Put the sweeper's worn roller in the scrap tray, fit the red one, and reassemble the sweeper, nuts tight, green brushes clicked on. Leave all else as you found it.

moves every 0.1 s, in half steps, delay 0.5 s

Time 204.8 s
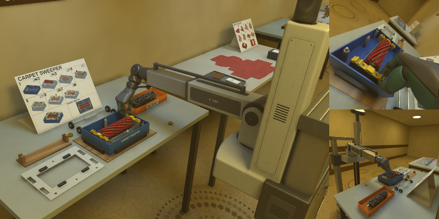C529 R465710618502600500437502422012t515534621i523561623m506561623r492528565l483531556e495657623

R498500499t500503499i500499500m500498500r500500499l500500501
R497500497t500499500i499500500m500501500r500500501l500500501
Ri499500500r500500499l501500500
Rt500499500i500501500m500501499r500500499l501500500
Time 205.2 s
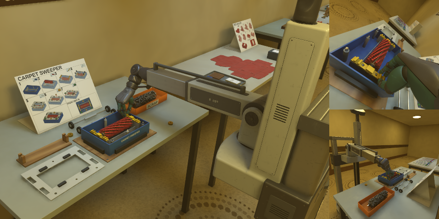C529 R464710618502600500437502422012t516534621i523561623m506561623r492528565l483531556e495657624

R500500500r500500499
Rt500497500i500503500m500503500
Rt500496500i500503500
Rt500497500i500503500r500500501l500500502
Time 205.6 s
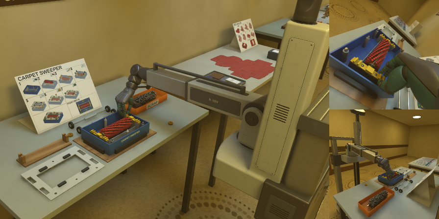C529 R464710618502600500437502422015t515533622i523562623m506563623r492528565l483531556e495657623

Rm500501500r500500503l500499505
Rr499502509l499501507
R499496502l499501510
R499494502r500501505
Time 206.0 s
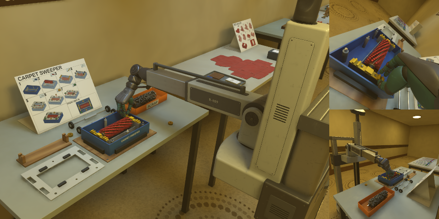C529 R464711617502600500437502422020t515530622i523565623m506565623r492528565l483531556e495657623

R502490501r500501503l500501504
R502486501r500501503l500501502
R500482500l500501502
R500478500r500501502l500501502
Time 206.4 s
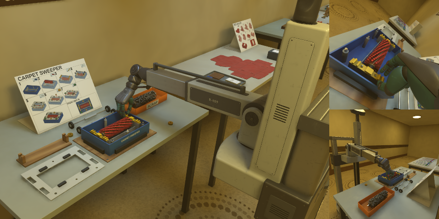C529 R464710617502600500437502422022t515529622i523566623m506566623r491530574l482531565e494657623

R502470501l500500503
R500466503
R499478502
hold
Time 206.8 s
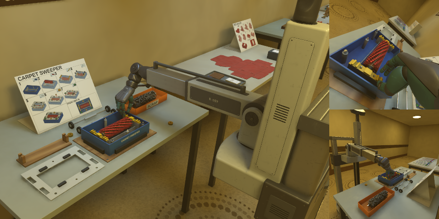C529 R464707617502600500437502422022t515529622i523566623m506566623r491531577l482532568e495654623

hold
hold
R492488503500510500500
R480476504500522500500
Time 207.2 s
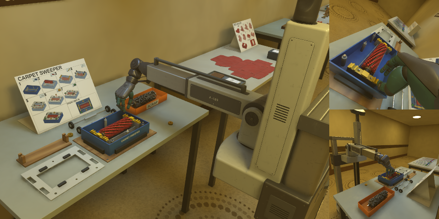C529 R464701617502600501437502422022t515529622i523566623m506566623r491532578l482532571e495649623

R465482504500544500500
R452494503500562500500
R445498505500570503500
R442498508500574503500
R441500507502576501500
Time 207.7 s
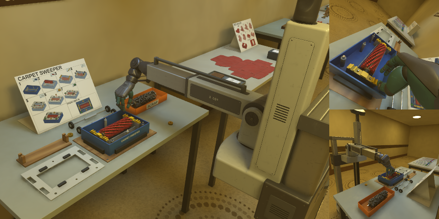C529 R463700618502600500433502426022t515529622i523566623m506566623r491532578l482532571e494647622

R441500507503576503500
R445502505503574503500
R451504505503574503500
R458508503503574503500
